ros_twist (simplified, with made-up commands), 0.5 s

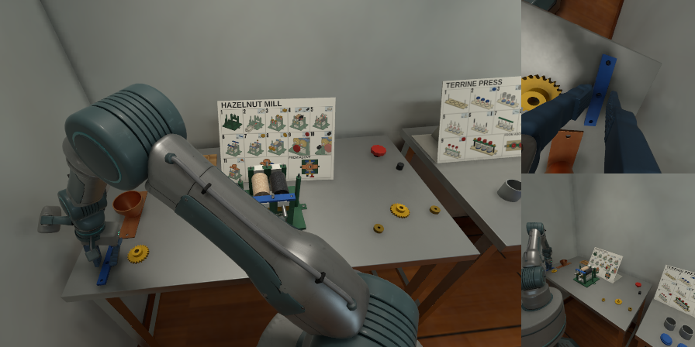R 368 578 25, -2 24 -97, -5 97 24, 26. Base. Camera -80 147 713, 74 -6 -67, -9 -100 -2

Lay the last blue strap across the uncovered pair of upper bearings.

twist: {linear: {x: -0.001, y: -0.004, z: -0.022}, angular: {x: 0.00, y: -0.01, z: -0.01}}
gripper: {position: 0.026}
cmd_vel: {linear: {x: 0.000, y: 0.000}, angular: {z: 0.000}}
